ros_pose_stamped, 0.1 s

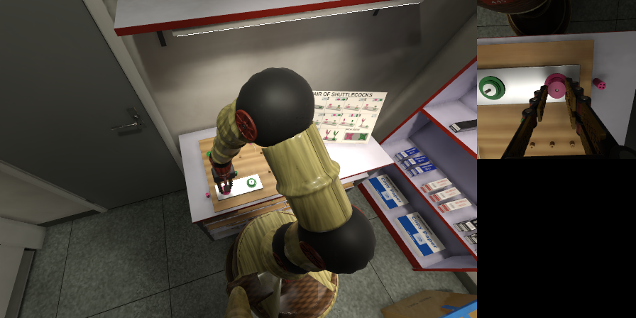R 387 104 71, 0 0 -100, 7 100 0, 32. Camera 39 169 902, 49 -19 -85, -35 -94 0
pose: {position: {x: 0.3869, y: 0.1035, z: 0.0706}, orientation: {x: -0.036, y: -0.999, z: 0.000, w: 0.000}}
gripper: {position: 0.0318}

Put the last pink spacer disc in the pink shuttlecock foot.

pose: {position: {x: 0.3876, y: 0.1035, z: 0.0681}, orientation: {x: -0.036, y: -0.999, z: 0.000, w: 0.000}}
gripper: {position: 0.0242}
